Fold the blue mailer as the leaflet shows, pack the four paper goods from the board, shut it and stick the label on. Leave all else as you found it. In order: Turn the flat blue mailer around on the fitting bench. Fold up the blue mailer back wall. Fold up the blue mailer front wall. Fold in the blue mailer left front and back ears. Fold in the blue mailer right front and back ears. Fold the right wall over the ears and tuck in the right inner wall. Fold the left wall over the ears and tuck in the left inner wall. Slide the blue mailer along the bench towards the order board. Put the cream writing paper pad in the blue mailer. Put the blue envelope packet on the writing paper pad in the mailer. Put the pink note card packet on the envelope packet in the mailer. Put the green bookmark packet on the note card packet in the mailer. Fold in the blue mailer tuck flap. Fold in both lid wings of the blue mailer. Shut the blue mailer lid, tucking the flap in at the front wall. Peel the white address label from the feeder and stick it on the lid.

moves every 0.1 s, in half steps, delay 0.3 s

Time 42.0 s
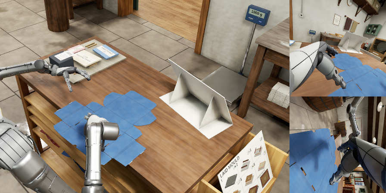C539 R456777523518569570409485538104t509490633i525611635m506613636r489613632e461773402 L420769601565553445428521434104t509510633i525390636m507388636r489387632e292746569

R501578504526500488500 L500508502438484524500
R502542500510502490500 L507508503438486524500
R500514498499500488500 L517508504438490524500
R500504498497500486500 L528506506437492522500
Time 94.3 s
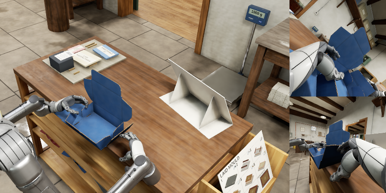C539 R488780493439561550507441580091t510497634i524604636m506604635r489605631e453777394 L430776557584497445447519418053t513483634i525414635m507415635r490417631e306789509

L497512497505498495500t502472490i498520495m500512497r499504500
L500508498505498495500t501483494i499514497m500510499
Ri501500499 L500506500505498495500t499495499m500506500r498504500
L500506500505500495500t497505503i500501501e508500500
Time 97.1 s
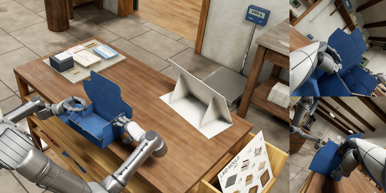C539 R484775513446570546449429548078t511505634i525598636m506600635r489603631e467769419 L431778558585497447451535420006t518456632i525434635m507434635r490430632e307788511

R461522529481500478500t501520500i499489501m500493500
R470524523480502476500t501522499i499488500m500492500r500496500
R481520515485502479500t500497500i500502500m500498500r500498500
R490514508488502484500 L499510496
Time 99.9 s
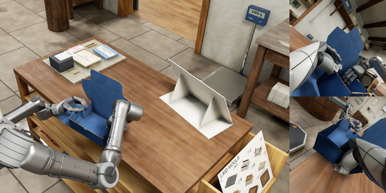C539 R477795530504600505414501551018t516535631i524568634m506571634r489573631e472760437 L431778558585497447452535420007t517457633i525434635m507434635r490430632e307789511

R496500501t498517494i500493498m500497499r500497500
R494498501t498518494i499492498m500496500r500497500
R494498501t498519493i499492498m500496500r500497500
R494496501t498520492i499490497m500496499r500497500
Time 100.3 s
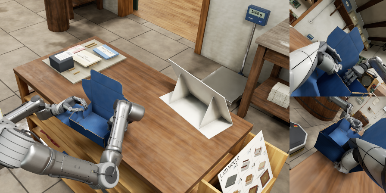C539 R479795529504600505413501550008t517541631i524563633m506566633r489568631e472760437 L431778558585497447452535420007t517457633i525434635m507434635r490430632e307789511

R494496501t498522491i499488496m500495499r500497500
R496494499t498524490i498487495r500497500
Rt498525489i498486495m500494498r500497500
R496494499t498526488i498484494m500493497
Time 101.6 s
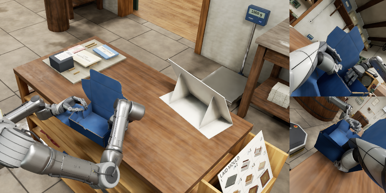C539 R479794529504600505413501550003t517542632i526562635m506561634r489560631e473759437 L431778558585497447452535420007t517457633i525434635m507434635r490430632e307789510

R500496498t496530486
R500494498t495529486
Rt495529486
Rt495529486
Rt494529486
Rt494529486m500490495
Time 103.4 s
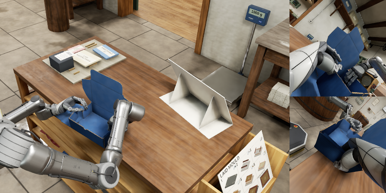C539 R479795529504600505413501550006t517540633i525563635m506562634r489560632e473760436 L431778558585497447452535420008t517457633i525434635m507434635r490430632e307789511

Rt497504499
Rt497504499
Rt497504499i500497499
Rt495509497i500495498m500497499 L499496496
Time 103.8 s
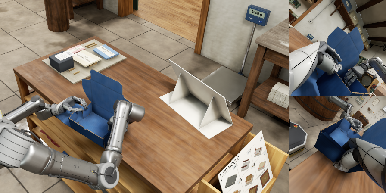C539 R479796529504600506413501550006t517540633i525563635m506562634r489560632e472760436 L431778558585497447452535420008t517458633i525434635m507434635r490430632e307789511

Rt496514495i499493497m500496498r500498499 L499470494498500500500
Rt496514495i499493498 L505456487493500506500t499506501i500499500m500499500
Rt495513495 L510456473485502516500t499506500i500496500m500496500r500498500e460482544
Rt495513495 L514462460480502521500t499508500i500493500m500493500r500494500e479492515
R500502498t494513496 L518458451478502521500t499508500i500493500m500493500r500493500
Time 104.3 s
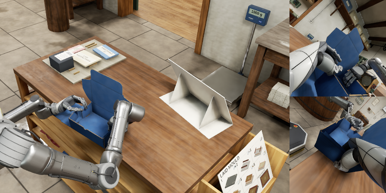C539 R479796529504600505413501550005t517541633i525562635m507561634r489560631e472760436 L431775558585497448451533419014t516464634i525434635m507434635r489432632e306788512

Rt494513496 L527456435470502531500e573530404
Rt494513495r500499500 L532458423460502544500e587524413
Rt494513495 L536458420455502549500e580510462
Rt494513495m500496498 L540462422457502546500e568500512
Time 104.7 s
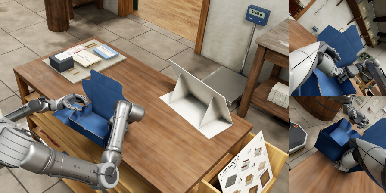C539 R479796529504600505413501550005t517541633i525562635m507561633r489559631e472760436 L434767549584502446446514417030t515472634i525426635m507427635r489426632e303788513

Rt494512495r500498499 L552472421467502538500e562494540
Rt494512495 L568484419477502528500e561490552
Rt494513495 L589498419487502515500e560488556
Rt494513496 L599510421e560484556
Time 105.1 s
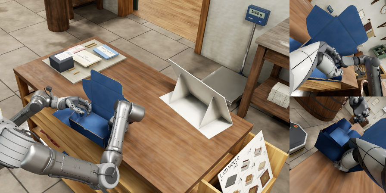C539 R479796529504600505413501550005t517541633i525562635m507561633r489560632e472760436 L442760533581513442448470420032t515473634i525425635m507426635r489425632e318791502

Rt494513496 L598520425e557482547
Rt494513495 L585528432e551484538
Rt494513495m499495498 L550540458e523488532
Rt494512495 L517546484e494494530
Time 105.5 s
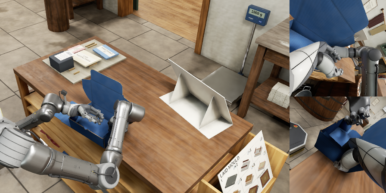C539 R479796529504600505413501550005t517541633i525562635m507561633r489560631e472760436 L460760516579516441450459423032t515474634i525425635m507426635r489425632e331788512

Rt494512495 L498538500e483494526
Rt494512495 L496526501e488496521
Rt494513495 L498520500
Rt494513496 L498524500r499498500
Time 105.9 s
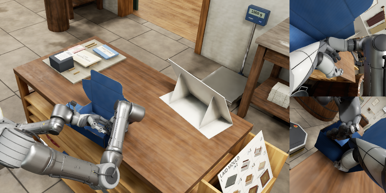C539 R479796529504600506413501550005t517541633i525562635m506561633r489560631e472760436 L470768508579516441450460423032t515474634i525425635m507426635r489425632e336786518

Rt494513496 L498526500r498496500
Rt494513496 L498526500r497494501
Rt494513496 Lr496492502
Rt494513495 Lr495491502
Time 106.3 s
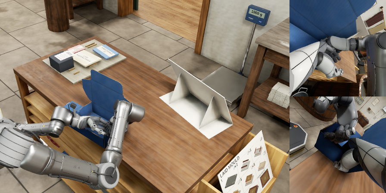C539 R479796529504600505413501550005t517540633i525562635m506561633r489559631e472760436 L469770509579515441450461423032t515474634i525425635m507426635r491429630e335785521

Rt494513495 Lr495490502
Rt494513495 Lr494489502
Rt494513495 Lr494488502
Rt494513495 Lr493487502
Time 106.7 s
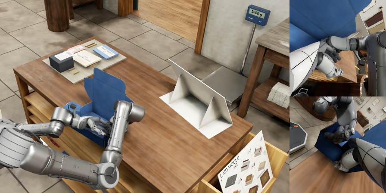C539 R479796529504600505413501550005t517541633i525562635m506561634r489560631e472760436 L469771509579516441450462422032t515474634i525425635m507426635r492430630e335785520

Rt494513495 Lr493487502
Rt494513496 Lr492486502
Rt494513496 Lr493486502
Rt494511496i499495498 Lr493485502
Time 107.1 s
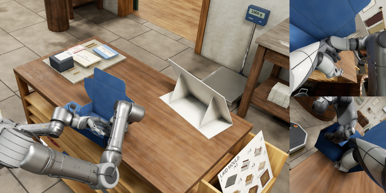C539 R479796529504600505413501550005t517541633i525562635m506561634r489560631e472760436 L469771509579516441450462422032t515474634i525425635m507426635r491429630e335786520

Rt495508497i500496498m500497498r500499500 Lr492485502
Rt495507498i500497499m500498499 Lr492485502
Rt496505498 Lr491484502
Rt496505499i499497499m500499500 L500526502r491484502
Rt497504499 Lr491484502
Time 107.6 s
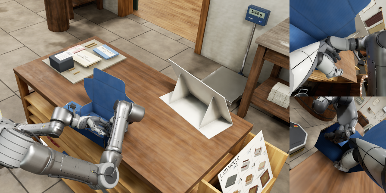C539 R479796529504600505413501550005t517540633i525563635m506561634r489560631e472760436 L469770508579516441450463422032t515474634i525425635m507426635r490428631e335785520

Rt497504499i500498499 L498528502r491484502
Rt497504499
Rt497504499 Lr490484501
Rt497504499 Lr490483501
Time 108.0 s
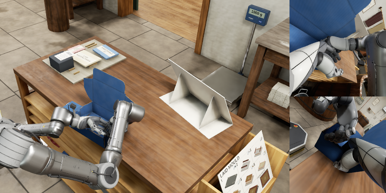C539 R479796529504600505413501550006t517539634i525563635m506561634r489560632e472760436 L469770508579516441449463422032t515474634i525425635m507426635r489427631e335785520

Rt497504499
Rt497504499
Rt497504499
Rt497504499
Rt497504499 Lr490482501
Rt497507498i499497500
Rt497517494i499493498m500496499
Rt499528488i498486495m500493497r500497499
Rt499531485i497484493m500492496r500496498
Rt499531485i497483493m500491495
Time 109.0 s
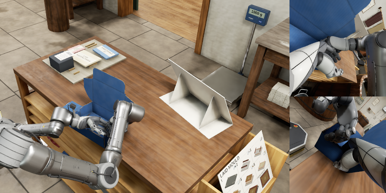C539 R478796528504600505413501550006t517540634i525562635m506561634r489560632e472760436 L469770508579516441449463422032t515474634i525425635m507426635r489426631e335785520

Rt499530486 Lr490482501
Rt498530486m499491496 Lr490481501
Rt498530485i497484493
Rt498530485r500497499
Rt497530485 Lr489481500
Rt497530485
Rt497530486m500490495
Rt496530486
Rt495527488i497485494m500491496 Lr490480501
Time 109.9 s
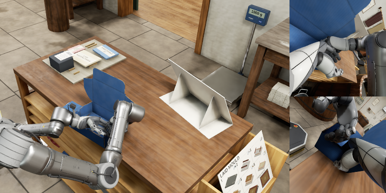C539 R479796528504600505413501550003t517541633i525562635m506560634r489559631e472760436 L469770508579516441449463422032t515474634i525425635m507426635r489426631e335786520

Rt493520492i498490496m499493497r500498499 L499530504492500502500
Rt493515494i499493497m499495497r500499500 L499530504492500500500r490480502
Rt494512496i499494498m499495498 L497530505489500498500
Rt495510497i499495499m500496498 L497530505487500499500
Rt496508497i500496499m500497498 L497530507487500497500
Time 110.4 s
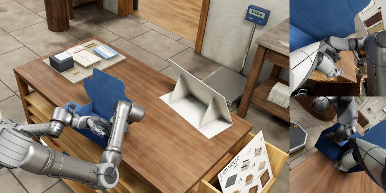C539 R479796528504600505413501550004t517541633i525562635m507560634r489559631e472760436 L469770508579515441449463422032t515474634i525425635m507426635r488426631e335786520

Rt496508498i500497499m500498499 L497530507487500497500
Rt497507498 L495530507487500497500
Rt497506498 L495530505489500496500
Rt497506498i499498499 L495530505489500496500
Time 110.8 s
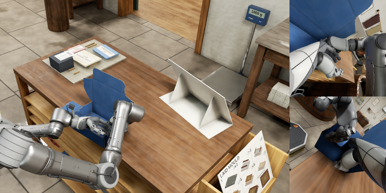C539 R478796529504600505413501550005t517540634i525562635m507560634r489559632e472760437 L469770509580511440448463423032t515474634i525425635m507426635r488424632e333786519

Rt497506498m500498499 L497528507487500497500
Rt497505498 L497528507487500499500
Rt497505499m500499500 L497528505489500498500r491482501
Rt497506499
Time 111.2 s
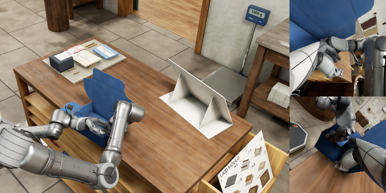C539 R478796529504600505413501550006t517539634i525562635m507561634r489559632e472760437 L468770509580504440445463425032t515474634i525425635m507426635r488424632e331787517

Rt498506499 Lr491483500
Rt498505498
Rt498505498
Rt498505498 Lr491483501
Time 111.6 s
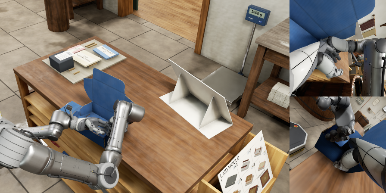C539 R478796528504600505413501550006t517539634i524563635m507561635r489559632e472760436 L468770509580500440444463426032t515474634i525425635m507426635r488424632e330788516

Rt498505498
Rt498505498
R500502502t498505498
Rt498505499 Lr492484501
Rt498505499
R502502500t498505499i500498500 L501528504
Rt498505498
Rt497514495i500494498m500497498 L498516502t500503500i500497500m500496500r492481500
Rt499526489i498488495m499493496r500497499 L495490503t499506500i500493500m500493500r491476499e499496513
Rt501537481i497481491m499489494r500495498 L484466510503502503500t500502500i500497500m500497500r492481499e495488540
R500502500t500536482 L469452525521510504500t499504500i500496500m500497500r492482498e484474585
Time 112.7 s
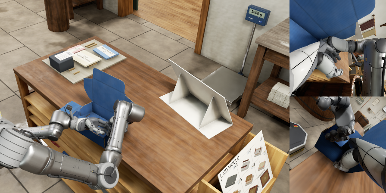C539 R478796529504600506413501550006t517539634i525562636m507561635r489559632e472760437 L468770509580500440444463426032t515474634i525425635m507426635r488424632e330788516

Rt500535483i497481492 L455452539539516502500t499506500i500495500m500495500r499494499e472456623
Rt500535482 L447464549553522501500t499509499i500491500m500491500r507504500
Rt499535482 L444474553564524500500t498510499i500490500m500490500r508505501
Rt499534482 L442478554566526502500t498511500i500489500m500489500r506501501
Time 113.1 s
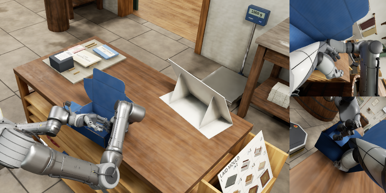C539 R479796529503600505413500550003t517541633i525562635m506560634r489559632e472760437 L465764511578506438443466425041t514478634i525420635m507420635r480403631e329785524

R498502498502502500500t498534482 L444480551566526502500t498511500i500490500m500489500r503495500
R495500495502506500500t498534482m500489494 L444480551564526502500t498511500i500490500m500489500r501492500
R492500492500512500500t498534482 L445480549564526502500t499509500i500491500m500491500r500492500
R489498486500518500500t497534482 L445482549566524502500e456378588
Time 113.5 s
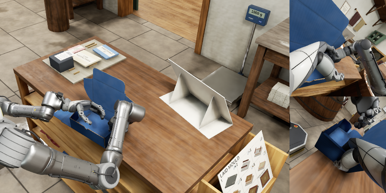C539 R479796529504600505413501550003t517542633i524561635m506560634r488559632e473760436 L454759522568534435432497427066t512490634i525408635m507408635r487405631e320770552

R488498484500522498500t497534483 L443484547562522501500r500497500
R488496484500522498500t497534483 L443490547551520501500
R491496486500520500500t496534483 L443498549539514502500
R491496488502516500500t496534483m499488494 L444510553522506499500
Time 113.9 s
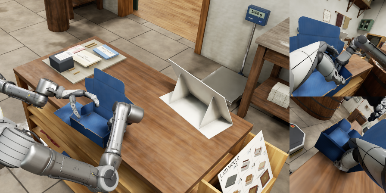C539 R478796527504600505417500556003t517542633i524562635m507560634r488559632e471762433 L442757533558562447421527445090t510502634i525396635m507396635r488396631e310748572

R494498491502512500500t495534483 L442520554505496497500
R497498495500506500500t495534483 L443530556489488494500
Rt495534483 L443538558476484493500
Rt494534483 L444546560466478493500
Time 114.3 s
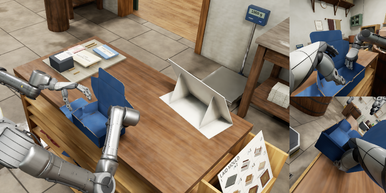C539 R476795525505600505425501567003t517542633i524562635m507560634r488559632e469766428 L431757544553576462416540463091t510503634i525395635m507395635r489395631e298732578

Rt494533483 L444550560461476492500
Rt494533483 L443550558459474491500
Rt493533483i498482492r501495498 L448546552461476492500
Rt493533482 L458536542470480494500
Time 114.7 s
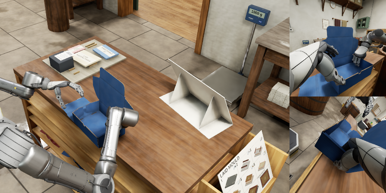C539 R475795524505600504427501569003t517542633i524562635m507560634r488559632e468766427 L419764557560568458423537449091t510503634i525395635m507395635r489395631e282737570

Rt493533482m498488493 L475524526481486496500
Rt493533483 L488512511
Rt493533483 L498502500498498498500
Rt493534483m500488493
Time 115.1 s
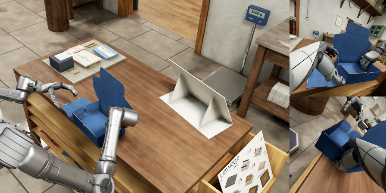C539 R475795524505600504427501569003t517541633i525562635m507560634r489559632e468766427 L409772568570553453434525429091t510503634i525395635m507395635r489395631e271745558

Rt493534483i497483493
Rt493534483
Rt493534483
R499498496t493533483 L499498494
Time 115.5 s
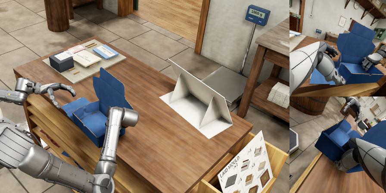C539 R475795524505600504427501569003t517541633i525561635m506560633r489559632e468766427 L408774569572550453436523426091t510503634i525395635m507395635r489395631e270747556

Rt493533483
R499498496t493533483
Rt493533483 L499496496
Rt493533483m500487493
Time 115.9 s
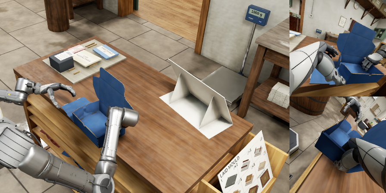C539 R475795524505600504427501568003t517541633i525561635m506560633r489559632e468766427 L408774569572550453436523426091t510503634i525395635m507395635r489395631e270747556

Rt493533483
R500498498500498500500t493533483
R500498498500494500500t493533483m498488493
R500498498502488500500t493533483
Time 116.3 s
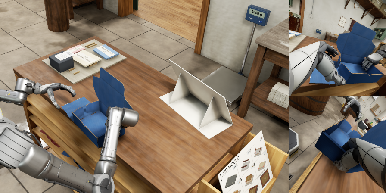C539 R475795524505600504427501568003t517541633i525561635m507560633r489558632e468766427 L407774569572550453436523426091t510503634i525395635m507395635r489395631e270747556

R500498498502484498500t493533483
R502498498500484498500t493533483m500487492
R502498498500484500500t493533484i498481492m500487493r500497499
R500498498500486500500t493533483
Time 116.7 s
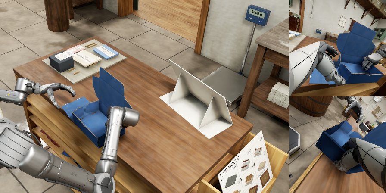C539 R475795524505600505423500564003t517541633i524562635m506560633r489558631e469766428 L408774569572550453436523426091t510503634i525395635m507395635r489395631e270747556

R500498498500488500500t493533484i497483493m497488494
Rt493533483i495485493m498488493r500495498
Rt493534483i495485494m499487493
Rt493534483i496484493
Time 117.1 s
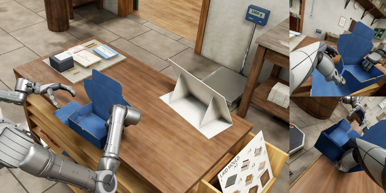C539 R475795524504600505417501556003t517541633i528560635m508560633r489559632e471764430 L408774569572550453436523426091t510503634i525395635m507395635r489395631e270747556

Rt493534483
Rt494529487i497486494m498489494r500496498
Rt496513496i499494498m499495498r500498499
Rt500499500i500501500m499500500r500501500
Rm500501500
Ri500501500r500501500
Rt500500499i500501500m501501500r500501500
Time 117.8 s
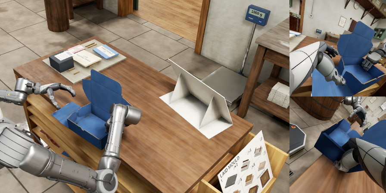C539 R475795524504600505416501554004t517540633i525561635m508560634r489559632e471763430 L407774569572550453436523426091t510503634i525395635m507395635r489395631e270747556

Rt500499500i500502500m500502500r500503500
Rt499495500i500506500m500507500r500507500
Rt498490500i500509500m500512500r500512500
Rt498490501i500509500m499511501r500512500
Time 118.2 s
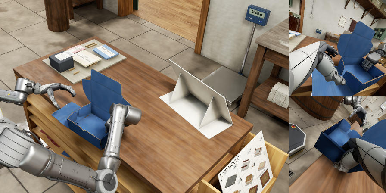C539 R475795525504600505416501554008t517538633i526563635m509562634r489560632e471763430 L408774569572550453436523426091t510503634i525395635m507395635r489395631e270747556

Rm498506501r499508500
Ri499503500
hold
hold
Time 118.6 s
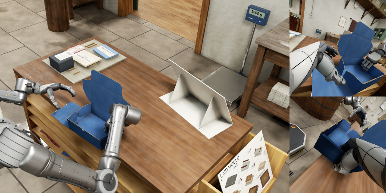C539 R475795525504600505416501554027t515529634i526572635m508573634r489572632e471763430 L407774569572550453436523426091t510503634i525395635m507395635r489395631e270747556

Lt500501500i500499500m500499500r500499500
L484506493496498501500t499504500i500495500m500495500r500495500
R500496498m500501500 L463514490492496500500t499507499i500494500m500492500r500492500
R499476496t499496500i500504500m500504501r500504499 L435524484485492499500i500495499
R499446496t499495500i500505500m500505500r500505499 L413530478482490500500
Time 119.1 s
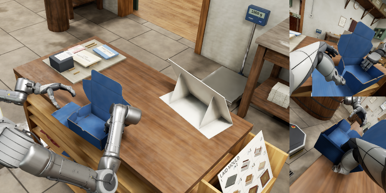C539 R475795525504600505416501554032t515526634i525575635m507575635r488575632e471763430 L407774569572550453436523426092t510503634i525395635m507395635r489394631e270747556

R498410498m500504500 L400536475480490500500
R492384502r500502500e525464529 L398538473480490500500
R467396518497506503500e509474543 L402542474480490500500
R434432535493512506500 L407544478482490500500
